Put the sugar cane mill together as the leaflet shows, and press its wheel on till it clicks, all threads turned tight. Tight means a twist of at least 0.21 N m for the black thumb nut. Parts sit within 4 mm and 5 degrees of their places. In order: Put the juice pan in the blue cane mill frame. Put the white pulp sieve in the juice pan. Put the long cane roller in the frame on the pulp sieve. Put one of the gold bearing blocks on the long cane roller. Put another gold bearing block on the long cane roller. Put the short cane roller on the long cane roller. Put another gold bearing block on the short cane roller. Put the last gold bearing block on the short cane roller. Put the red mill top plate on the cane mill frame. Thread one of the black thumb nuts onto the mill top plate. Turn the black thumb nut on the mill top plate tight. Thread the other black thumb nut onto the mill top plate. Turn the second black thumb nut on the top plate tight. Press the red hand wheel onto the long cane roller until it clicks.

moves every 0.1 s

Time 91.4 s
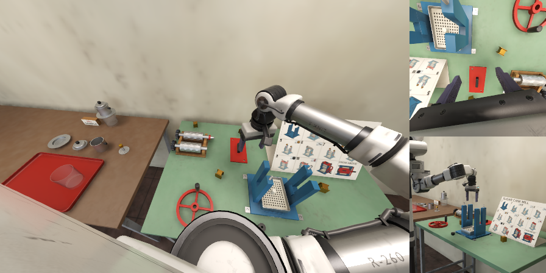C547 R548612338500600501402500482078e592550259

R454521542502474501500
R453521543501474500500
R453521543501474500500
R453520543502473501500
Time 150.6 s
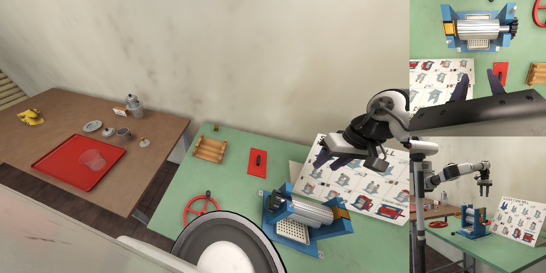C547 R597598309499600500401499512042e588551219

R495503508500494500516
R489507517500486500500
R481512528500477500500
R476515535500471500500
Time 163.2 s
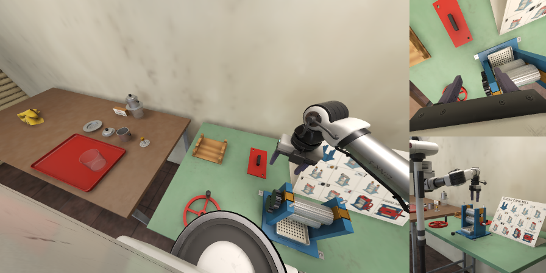C547 R572612317499600498585500448080e594560230

R504536540501539499500e507508538
R504537539501540499500e505508538
R503537539501539499500e504511538
R504536539501539500500
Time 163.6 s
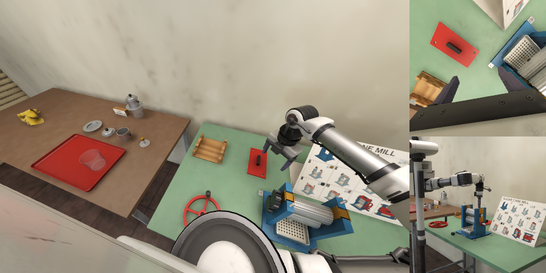C547 R573626334500600499546499411088e596563246

R504536539501540500500
R504536539501539499500
R503534536501536499500
R503530532501532499500
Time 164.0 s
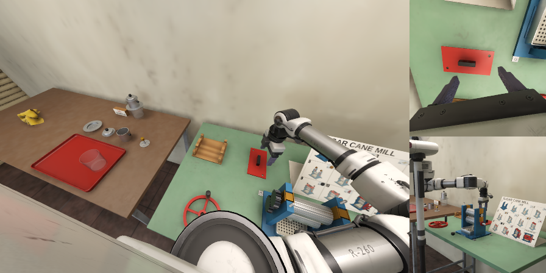C547 R574640349500600499495499400088e596569262

R503523524501525500500
R501516516501517500500
R501508508500509499500
hold
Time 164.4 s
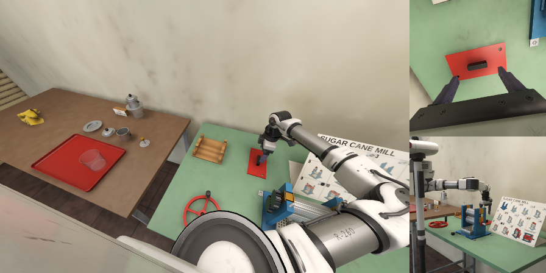C547 R575647356500600500469500405088e594573269

R500500500500500500500
hold
hold
hold
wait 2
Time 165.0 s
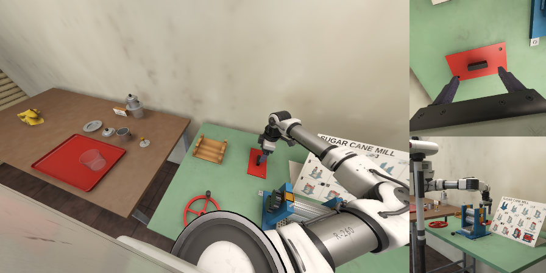C547 R575647357500600500469500405088e594573269

R500512500
R500523500
R500531500
R500531500
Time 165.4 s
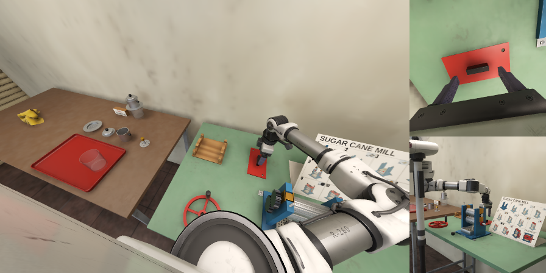C547 R575655357500600500469500405088e594577270

R500528500501500500500
R500523500
R500513500
hold
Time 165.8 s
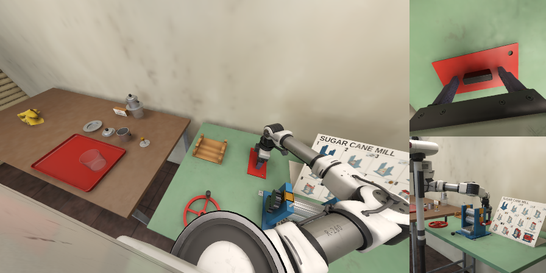C547 R575664357500600500469500405088e594582271

hold
R500500500500500500460
R500500500500500500460
R500500500500500500460
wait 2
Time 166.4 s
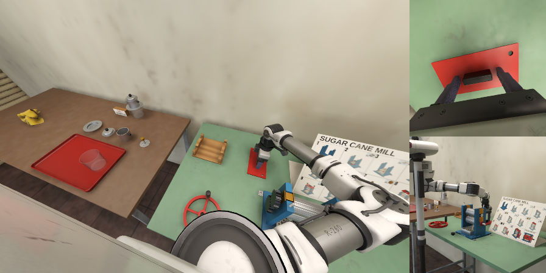C547 R575664357500600500469500405074e594582271

R500500500500500500460
R500500500500500500460
R500500500500500500490
R500500500500500500490
R500500500500500500490
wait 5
R500488500
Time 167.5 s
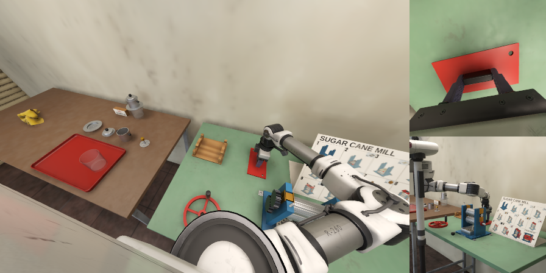C547 R575664356500600500469500405060e594582271

R500476499500502500500
R502463494500506500500
R503455488500510500500
R504448480500517500500
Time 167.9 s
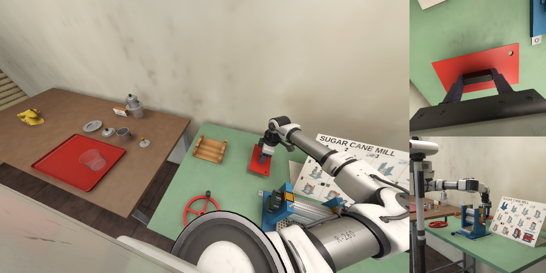C547 R576649353500600500459500409060e595575267

R504444474500523500500e503471470
R505443470500527500500
R505443469500528500500
R505443469500528500500
